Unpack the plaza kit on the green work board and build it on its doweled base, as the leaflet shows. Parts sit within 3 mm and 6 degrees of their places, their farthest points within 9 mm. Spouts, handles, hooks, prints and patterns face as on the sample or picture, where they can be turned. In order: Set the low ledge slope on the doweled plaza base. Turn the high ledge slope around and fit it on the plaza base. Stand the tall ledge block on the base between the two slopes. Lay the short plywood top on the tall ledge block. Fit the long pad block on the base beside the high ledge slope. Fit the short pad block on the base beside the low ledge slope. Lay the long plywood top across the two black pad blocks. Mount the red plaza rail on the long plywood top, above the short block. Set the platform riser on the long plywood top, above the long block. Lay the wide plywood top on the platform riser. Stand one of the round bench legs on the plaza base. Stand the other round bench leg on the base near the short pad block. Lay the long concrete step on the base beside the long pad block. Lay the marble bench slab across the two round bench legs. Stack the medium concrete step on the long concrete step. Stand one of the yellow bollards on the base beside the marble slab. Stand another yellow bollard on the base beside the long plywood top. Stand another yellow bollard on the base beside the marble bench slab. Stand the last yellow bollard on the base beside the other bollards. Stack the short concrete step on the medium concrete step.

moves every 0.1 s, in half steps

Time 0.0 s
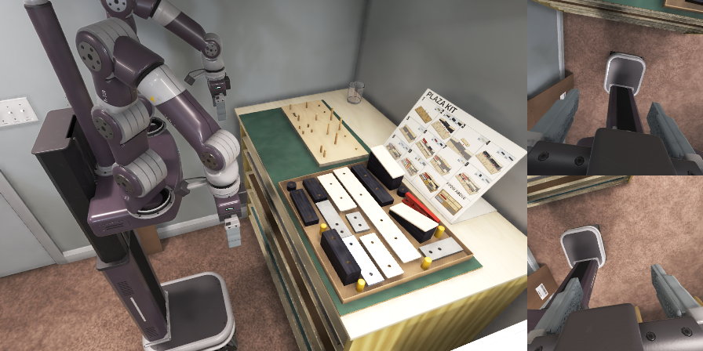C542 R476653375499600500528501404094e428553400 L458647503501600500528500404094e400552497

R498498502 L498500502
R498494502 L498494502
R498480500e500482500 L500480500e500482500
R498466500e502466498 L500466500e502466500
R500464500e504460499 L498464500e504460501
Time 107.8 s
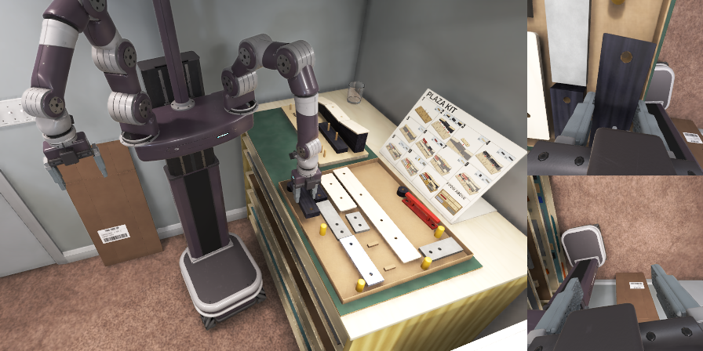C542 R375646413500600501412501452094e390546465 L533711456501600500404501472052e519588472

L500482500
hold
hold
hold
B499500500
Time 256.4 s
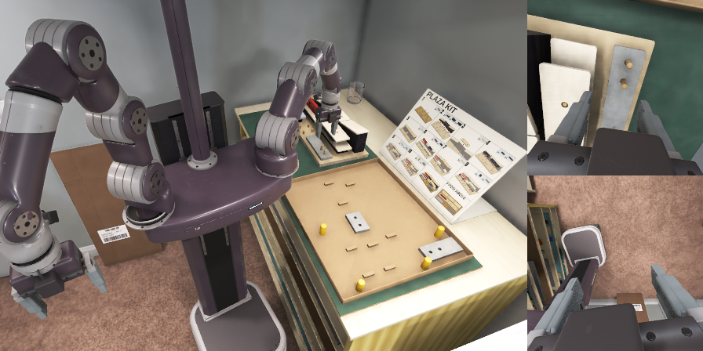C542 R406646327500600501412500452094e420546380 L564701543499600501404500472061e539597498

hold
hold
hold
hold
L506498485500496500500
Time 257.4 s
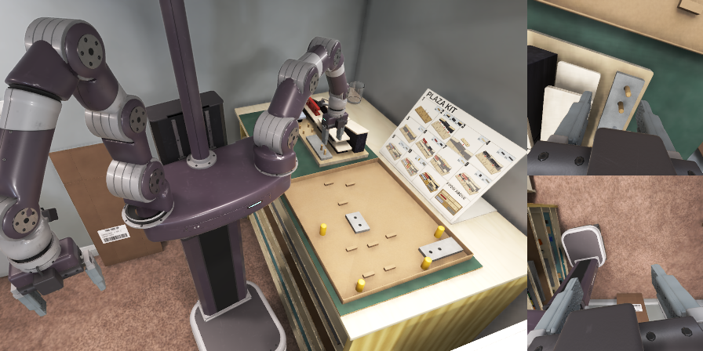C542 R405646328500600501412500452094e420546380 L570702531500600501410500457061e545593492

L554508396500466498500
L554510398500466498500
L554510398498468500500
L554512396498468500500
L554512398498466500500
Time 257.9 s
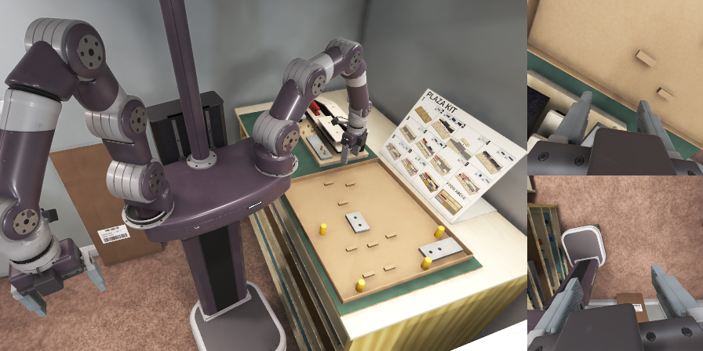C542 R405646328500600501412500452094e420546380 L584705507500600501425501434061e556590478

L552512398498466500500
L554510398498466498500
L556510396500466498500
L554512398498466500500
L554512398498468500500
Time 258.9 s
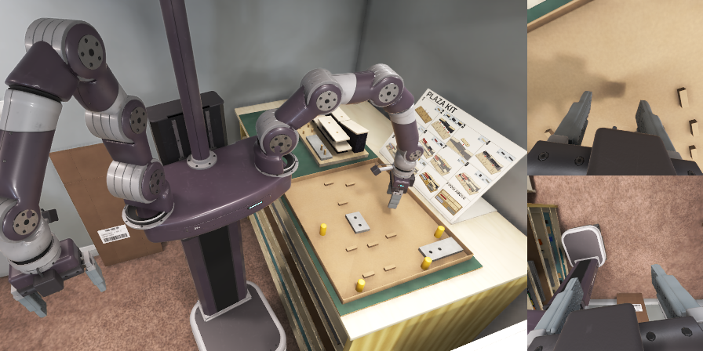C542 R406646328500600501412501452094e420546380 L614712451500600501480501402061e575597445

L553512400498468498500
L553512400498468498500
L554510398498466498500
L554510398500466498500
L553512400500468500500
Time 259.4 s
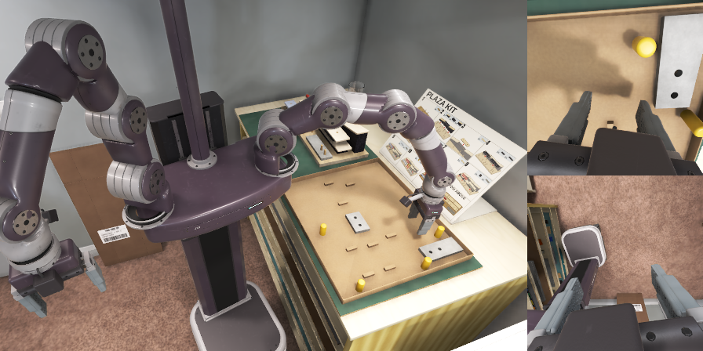C542 R406646328500600501412501452094e420546380 L628716424500600501511501401061e580608428

L550510410498470500500
L542508423498474498500
L529504445498482498500
L517502466498490498500
L506500485498494498500
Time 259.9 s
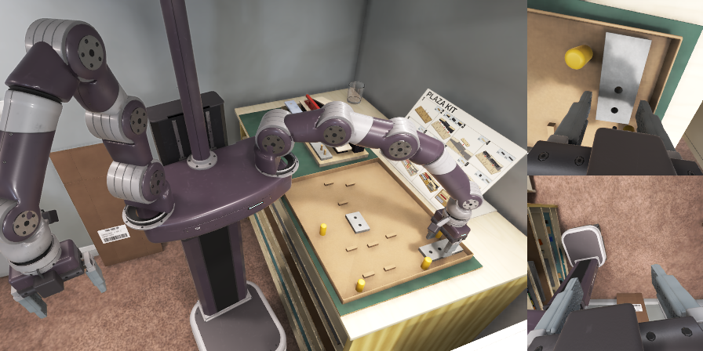C542 R406646328500600501412501452094e420546380 L637718406500600501530501405061e582620418

L501498496
hold
hold
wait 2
L497498504
hold
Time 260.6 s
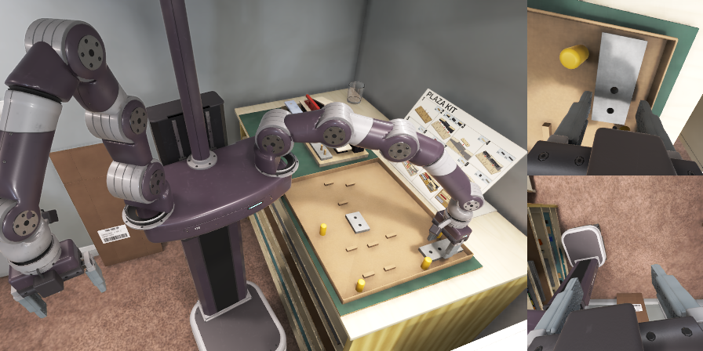C542 R406646328500600501412501452094e420546380 L638718406501600500531500405061e582620418

hold
hold
L497508504
L497520504
L497526504
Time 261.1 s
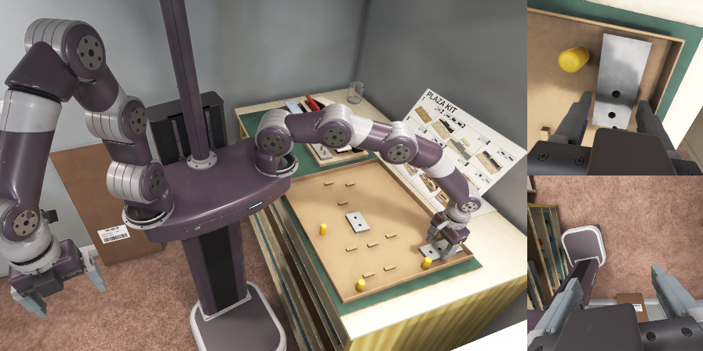C542 R406646328500600501412501452094e420546380 L637721406501600500531500405061e582622419

L498526502
L498520502
L498510502
hold
hold
L498496500
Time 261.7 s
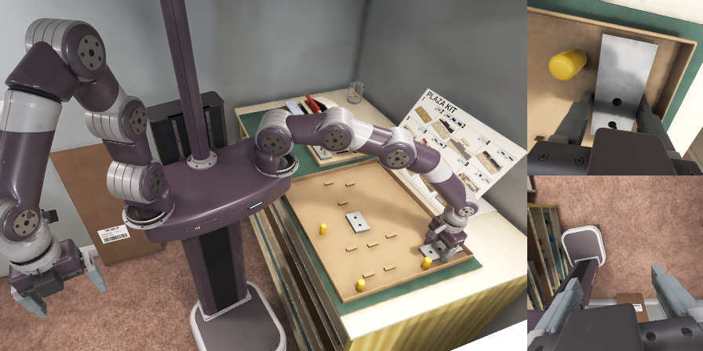C542 R406646328500600501412501452094e420546380 L637725406501600500531500405061e582627419

L498496500500500500460
L498498500500500500460
L498498502498500500490
L498498502498500500490
L498498502500500500490
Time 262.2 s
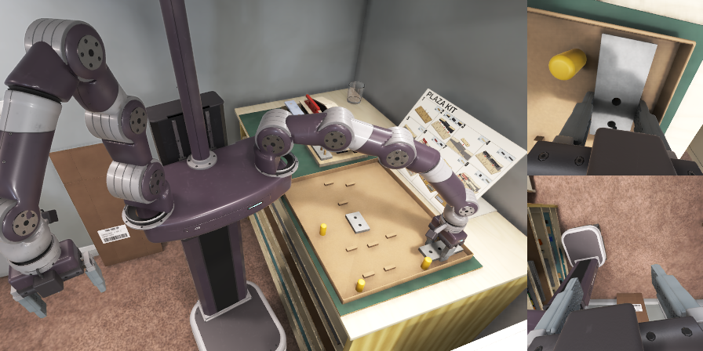C542 R406646328500600501412501452094e420546380 L638725406501600500531499405054e583627419

hold
hold
L498484500
L498468500
L498444502
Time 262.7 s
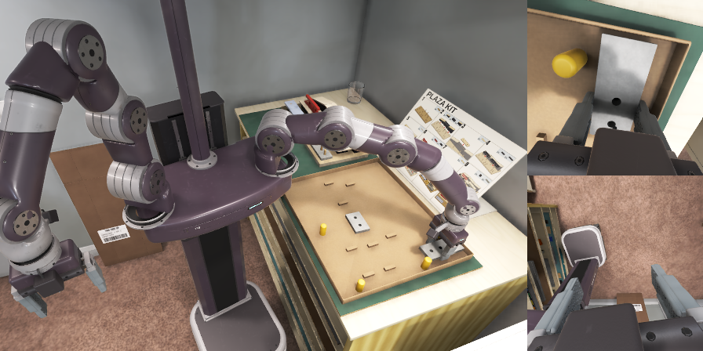C542 R406646328500600501412500452094e420546380 L638723406501600500531500405054e582624419

L493428505
L490434513500496500500
L485450522500492500500
L472468541500486500500
L462478562500480500500
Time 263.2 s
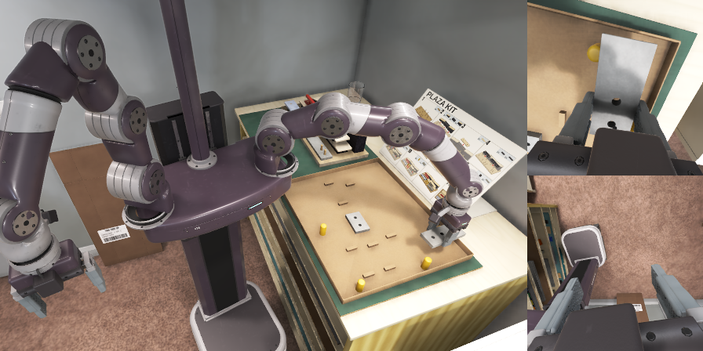C542 R406646328500600501412501452094e420546380 L635709411501600500537499407054e581609422

L451484580500474502500
L443486593500470500500
L441488597500468500500
L439488599502466500500
L441488597502468502500
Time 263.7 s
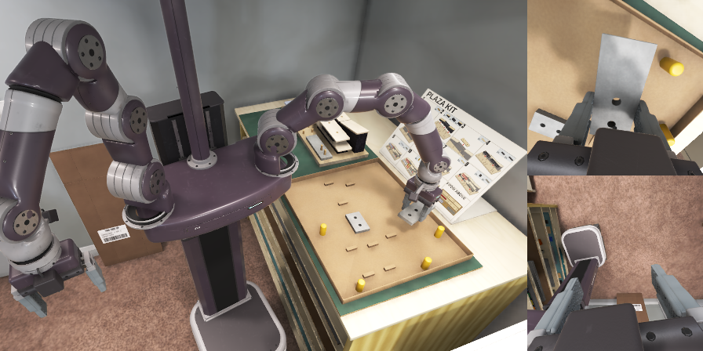C542 R406646328500600501412500452094e420546380 L621707435502600499560498420054e576596435

L441488597502468502500
L441488597502466500500
L441490597502466500500
L441490599500468500500
L441488599500468500500
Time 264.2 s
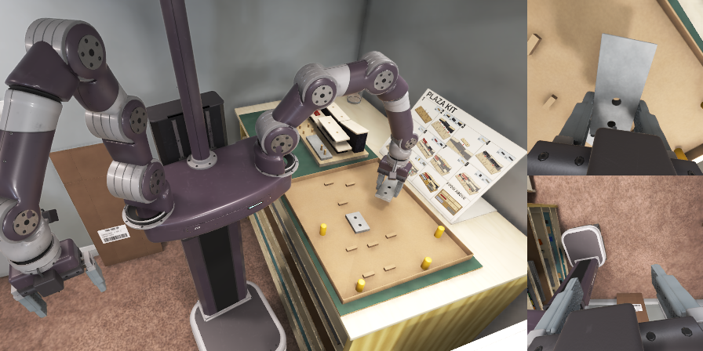C542 R406646328500600501412501452094e420546380 L606705460501600499581498442054e569589452

L441488597502468500500
L441490597502466502500
L443490597502466502500
L443488597502468500500
L443488597502468500500
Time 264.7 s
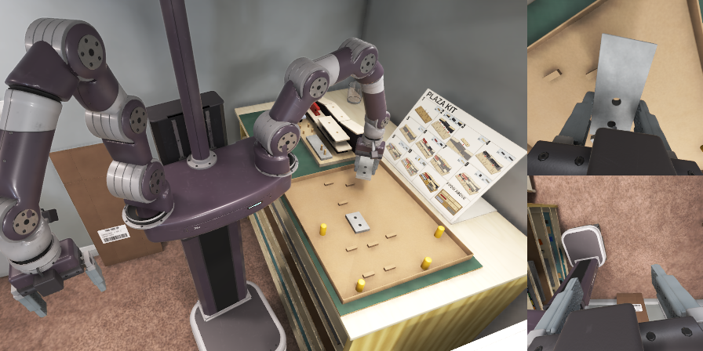C542 R406646328500600501412501452094e420546380 L592702486501600500595499468054e559586468

L441488599502468500500
L441490599502468500500
L443490597502466500500
L445490594502468500500
L446490590502470502500
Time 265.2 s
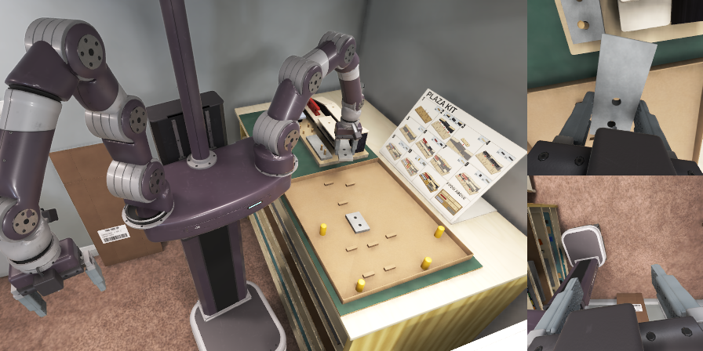C542 R405646328500600501412501452094e420546380 L577700512501600500600499498054e549586482

L448494588502470500500
L451498584502472500500
L458500571502476500500
L466504556502482500500
L472520545502484500500
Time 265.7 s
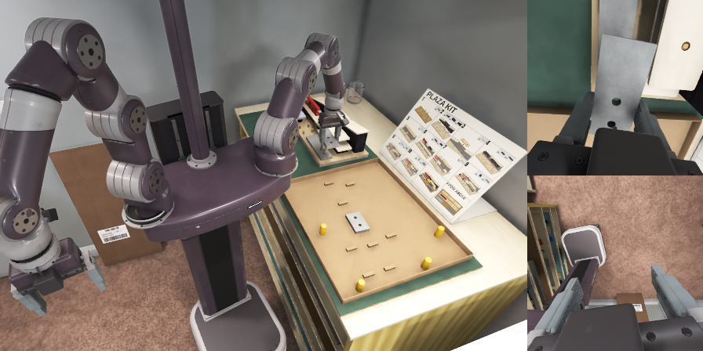C542 R405646328500600501412501452094e420546380 L565701532501600500598499521054e540590493

L477536539502486500500
L484538526502492502500
L492528511502496500500
L498514502
L498502498500500500500
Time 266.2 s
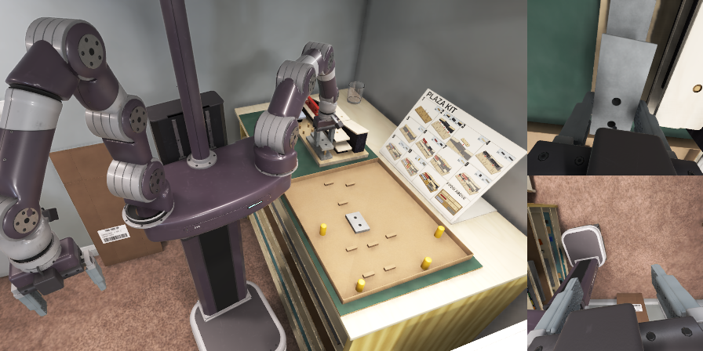C542 R406646328500600501412501452094e420546380 L562709538501600501596499528054e539598498

hold
hold
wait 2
L501498496
L501498494
L499496494
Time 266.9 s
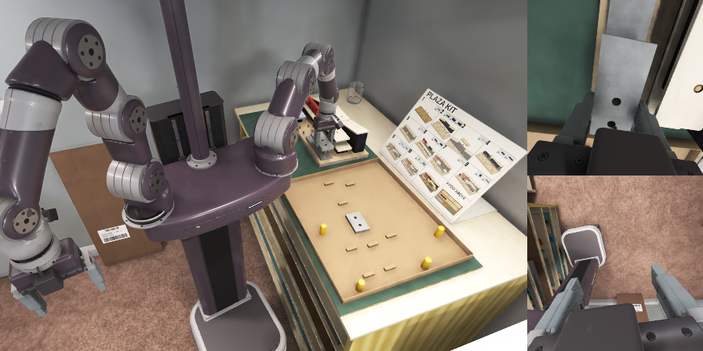C542 R405646328500600501412500452094e420546380 L562709538501600500596499527054e539599498

hold
hold
hold
L500500498
L501504496502498500500
L501506496
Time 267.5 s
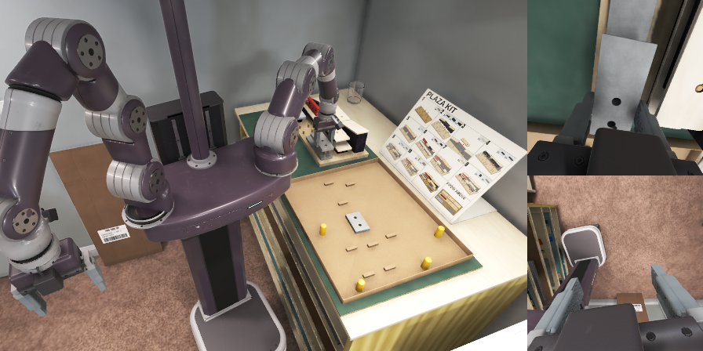C542 R405646328500600501412501452094e420546380 L562709538501600501596499528054e540599498

L499506496
L499506496
L499508496
L501508496
L500508498
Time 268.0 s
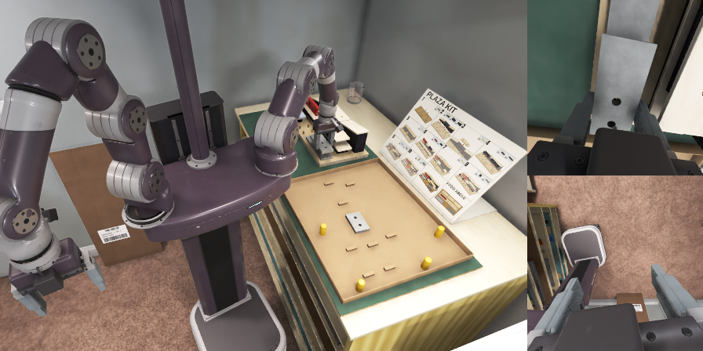C542 R405646328500600501412501452094e420546380 L562712538501600501596499528054e540601498

L499508496
L499508496
L501508496
L501508496
L499506496
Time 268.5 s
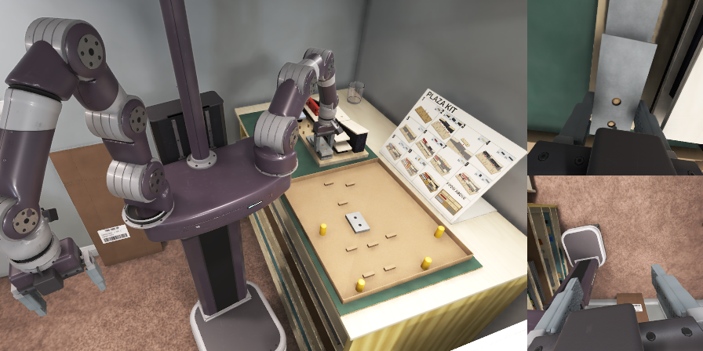C542 R405646328500600501412501452094e420546380 L562715538500600501596499528054e540603499

L499506496
L499508496
L501508496
L501508496
L501508496
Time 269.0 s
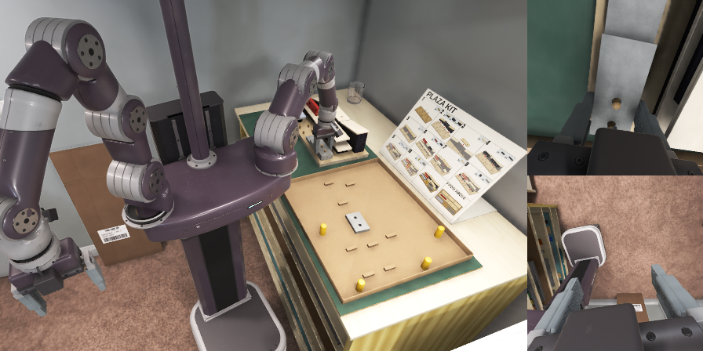C542 R405646328500600501412501452094e420546380 L562718538500600501596499528054e541606499

L499506496
L499512496
hold
L501506496
L501502496
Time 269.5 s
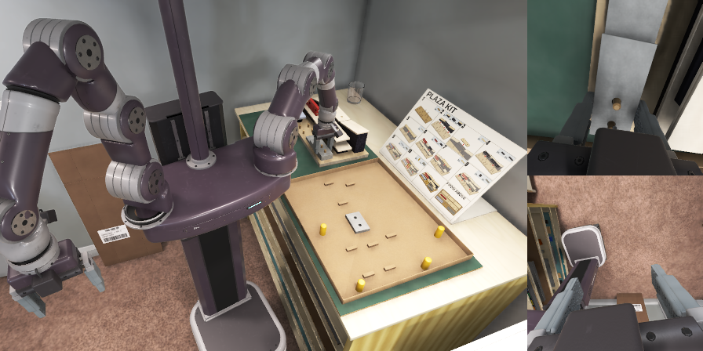C542 R405646328500600501412501452094e420546380 L562718537500600501596500529054e541606500

L501498496
hold
hold
hold
L499500496500500500510
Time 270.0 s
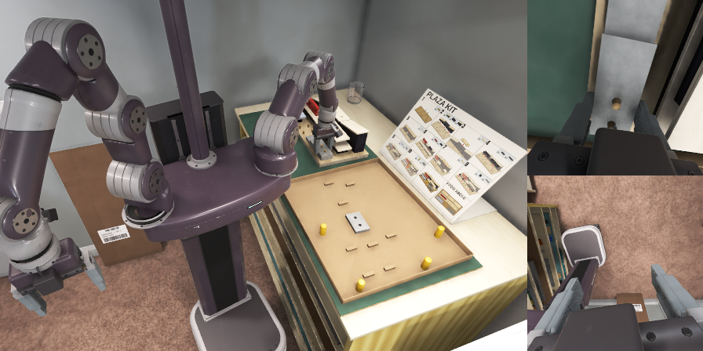C542 R405646328500600501412501452094e420546380 L562718538500600501596499528055e541606499

L499500496500500500507
L500498498
hold
hold
hold
L498482498
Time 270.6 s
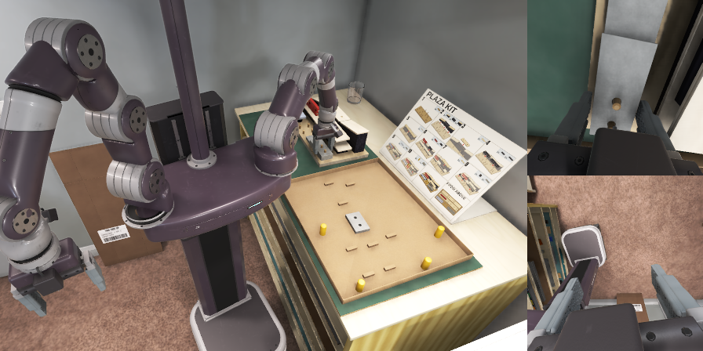C542 R405646328500600501412501452094e420546380 L562718537500600501596500528061e541606499

L498464498
L500440498
L501424496
L499430496
L498452498
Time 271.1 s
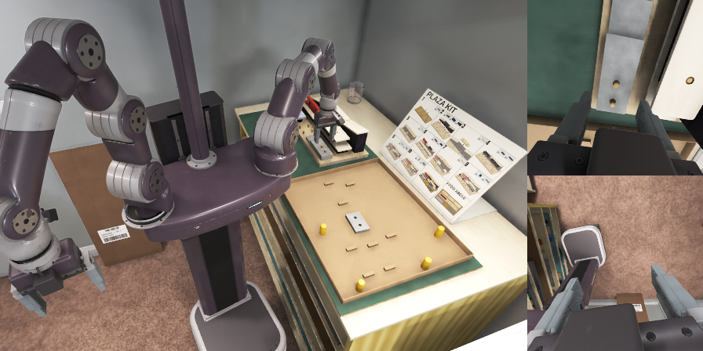C542 R405646328500600501412500452094e420546380 L561703537500600501596499528061e539595496

L498476498
hold
hold
hold
L500498498
B497500500
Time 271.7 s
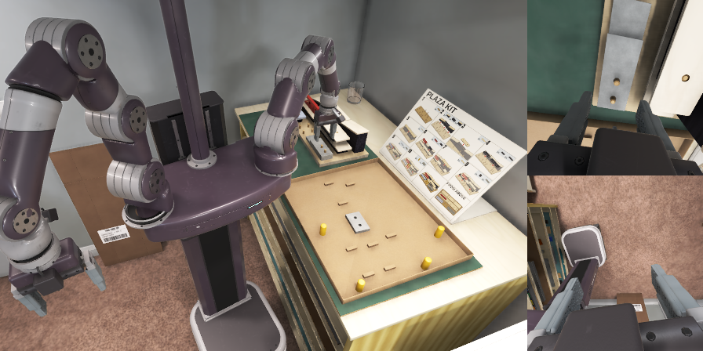C542 R405646328500600501412501452094e420546380 L562701537500600501596499528061e538593496

B488502500
B476504500
B464505500
B454506501
B446507501
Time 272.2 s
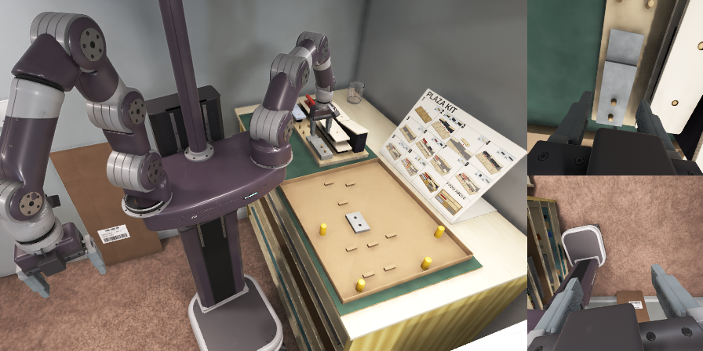C542 R401646340500600501412501452094e415546394 L557701550500600501596500528061e533593509

B442508501
B442508500
B446508500
B451507500
B459506501
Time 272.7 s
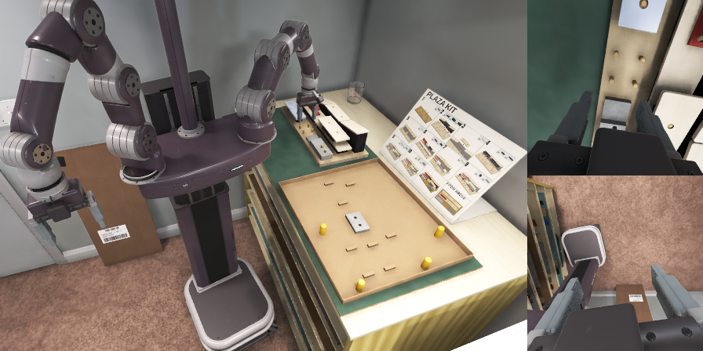C542 R391645367500600501412501452094e405546421 L547701577500600501596499529061e523593536

B470504501
B482503500
hold
hold
hold
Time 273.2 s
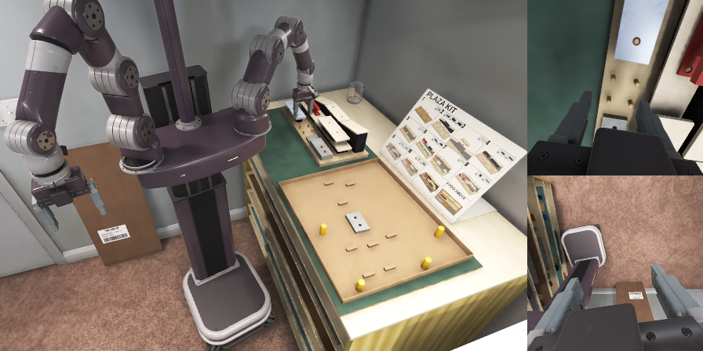C542 R388646377500600501412500452094e402546428 L543701587500600501596499529061e520592545

hold
hold
hold
hold
hold
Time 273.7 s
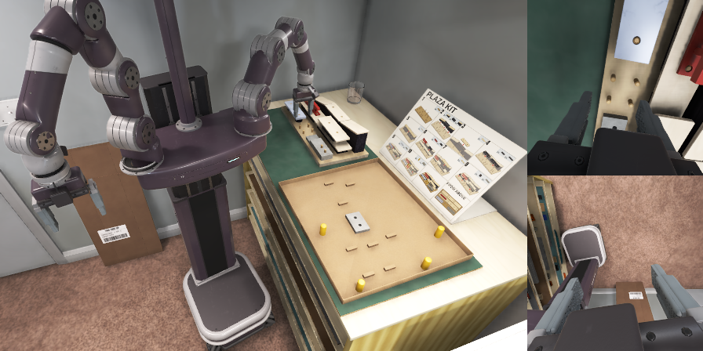C542 R387646378500600501412501452094e402546429 L543701587500600501596499529061e520593545

hold
L506498485500500500468
L514498472
L529498449
L542498429
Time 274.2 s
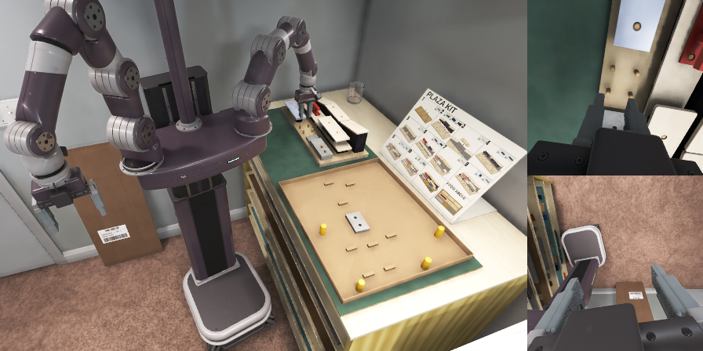C542 R387646377500600501412501452094e402546429 L546701581500600501596499529029e522591542

L550500410
L553500400
L554500396
L552500398
L550500398
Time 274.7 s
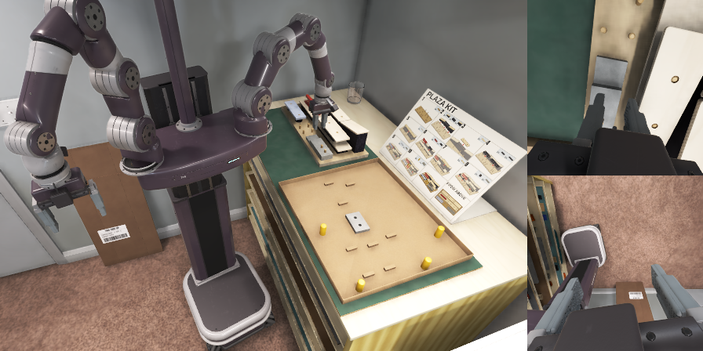C542 R388646377500600501412500452094e402546429 L560702557500600501596499529029e533586529

L544500393
L539500390
L533502389
L525504388
L517506387
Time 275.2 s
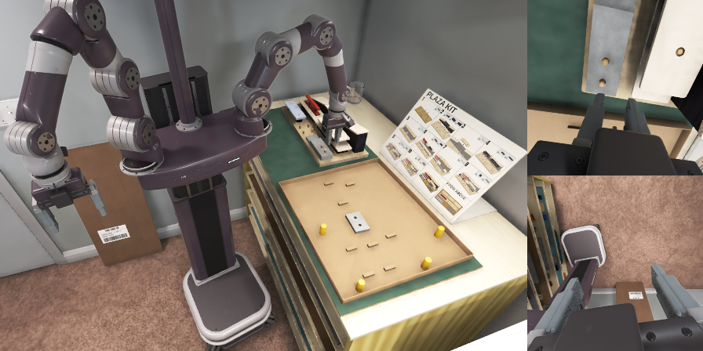C542 R388646377500600501412500452094e402546429 L570702531501600501596499529029e541584513

L507508386
L497508385
L489508386
L485508387
L483508387
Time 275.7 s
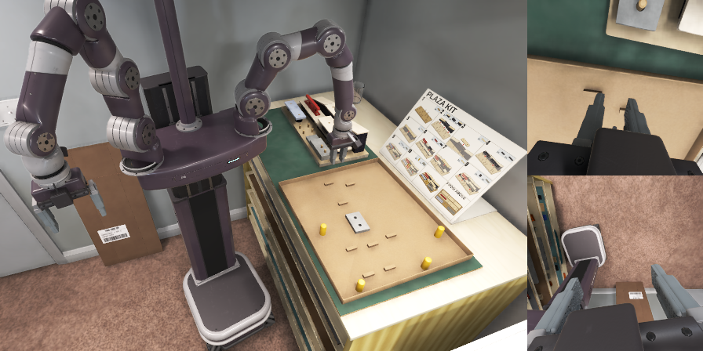C542 R388646377500600501412500452094e402546429 L569705498501600501596499529029e545583494

L481508387
L479508386498502500500
L476508388
L472508389
L466508391
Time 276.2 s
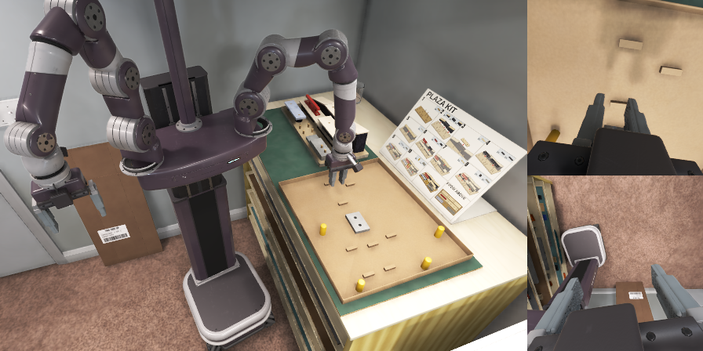C542 R388646377500600501412500452094e402546429 L564708469501600501596499528029e544583473

L462508390
L460508392
L459508394
L459506394
L463506400
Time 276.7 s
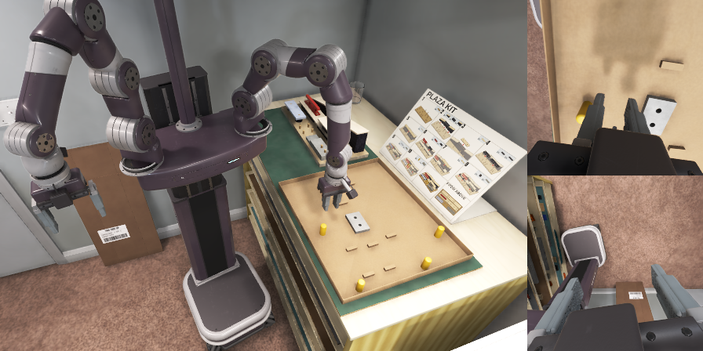C542 R388646376500600501412500452094e402546429 L554710440501600500596499528029e537586451

L465506411
L474504434
L485502460
L492500483
hold
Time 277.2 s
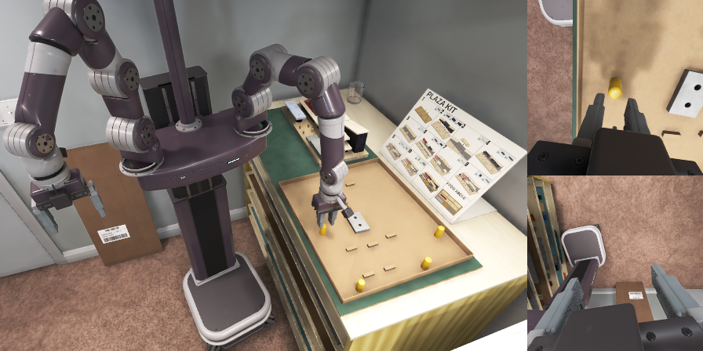C542 R387646376500600501412501452094e402546429 L548711425501600500596499528029e531588441

hold
hold
hold
L500498500
L500504502
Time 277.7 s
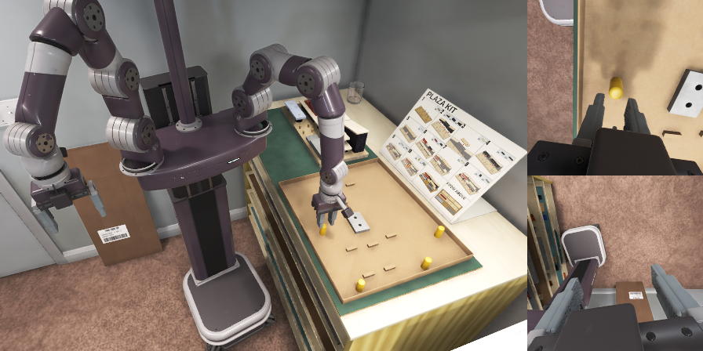C542 R388646376500600501412501452094e402546429 L548711425501600500596499528029e531588441

L497516506
L497526508
L499530506
L499526504
L500516502
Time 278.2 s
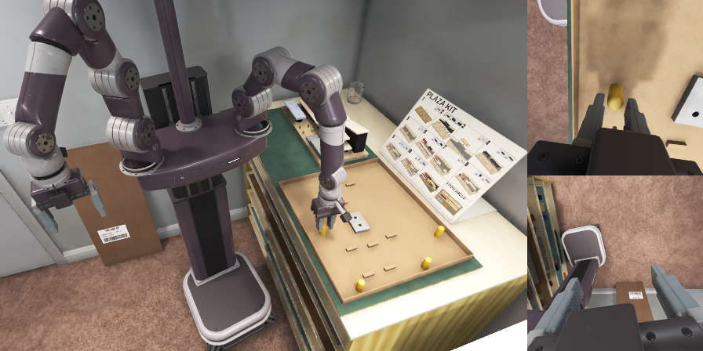C542 R388646376500600501412501452094e402546429 L548717426501600500596499528029e533593440

L498508502
hold
hold
L500498502500500500471
hold
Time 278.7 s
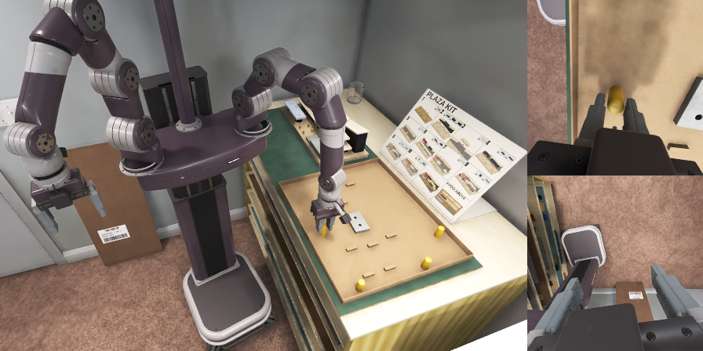C542 R388646376500600501412501452094e402546429 L547719426501600500596499528020e534594440

hold
hold
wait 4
L499500506
hold
L497500506
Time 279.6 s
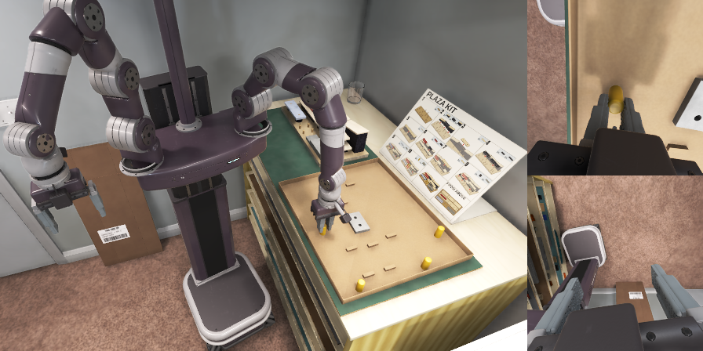C542 R387646376500600501412501452094e402546429 L547719426501600500596500528020e534594440

hold
hold
L499486504
L501472508
L509460525498504500500
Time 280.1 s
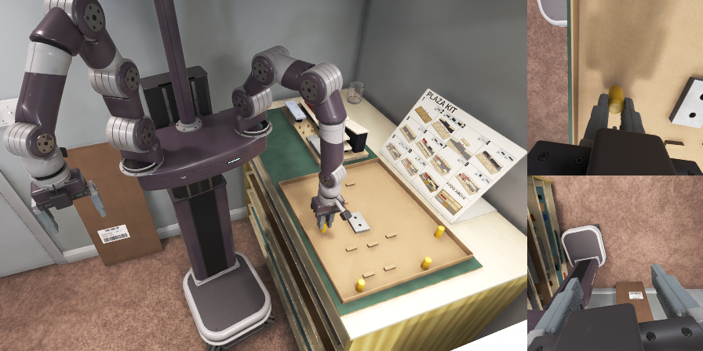C542 R388646376500600501412501452094e402546429 L548715427501600499596499527020e533592441

L518456549500508500500
L526462576500512500500
L536474597500514500500
L538482608502516500500
L540482610502518500500
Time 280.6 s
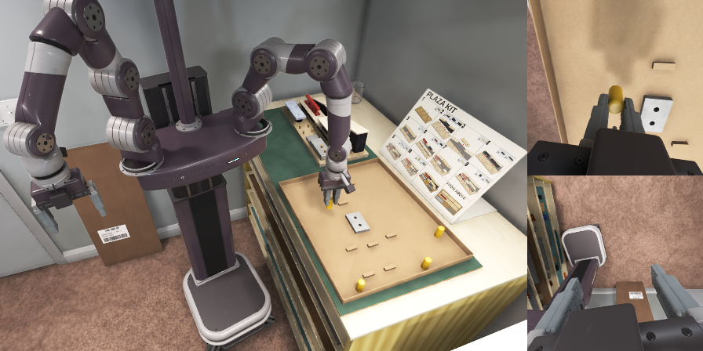C542 R388646377500600501412501452094e402546429 L556707450501600499599500515020e538583457

L540482610502518500500
L538482610502518500500
L536480614502518498500
L532480613502518498500
L527480615502518500500
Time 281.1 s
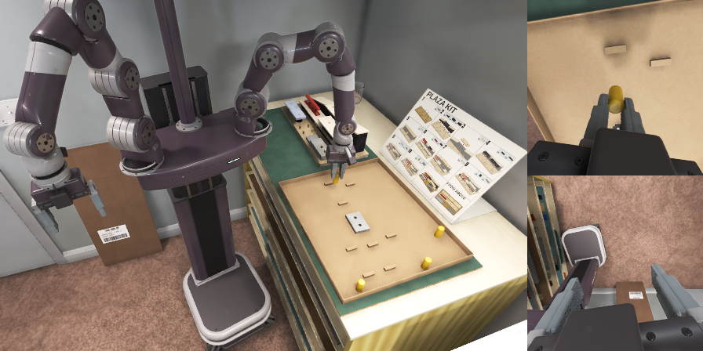C542 R388646377500600501412501452094e402546429 L566702479501600499600499499020e542580479

L523480614502520500500
L521480614502520500500
L519480615502520500500
L517480615502520500500
L515478615504520501500
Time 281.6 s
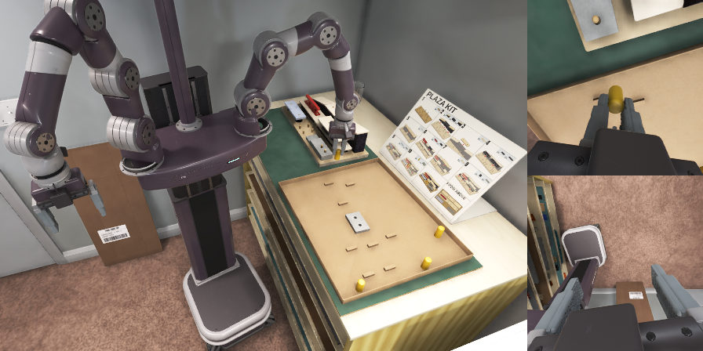C542 R388646377500600501412501452094e402546429 L571697508500600499598499481020e541578499

L513478617504520499500
L505478614502520500500
L499482601502518500500
L494488590502518500500
L488494591502518500500
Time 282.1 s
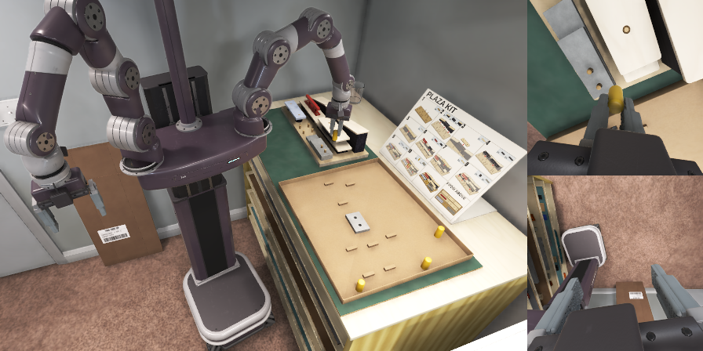C542 R388646377500600501412501452094e402546429 L572693533500600499594499466020e538579514

L481496598502520500500
L474498604502520500500
L470498605502520500500
L464500602502522500500
L459500599502522500500
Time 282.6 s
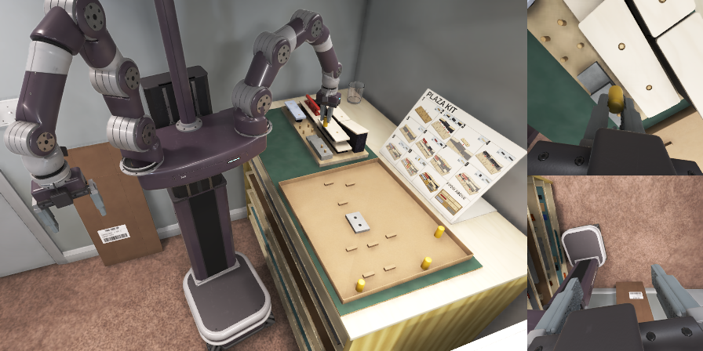C542 R388646377500600501412501452094e402546429 L564693562500600499585500448020e532583528

L455500601502522500500
L452502603502522500500
L453512601502522500500
L456526591502520500500
L467544568502514500500
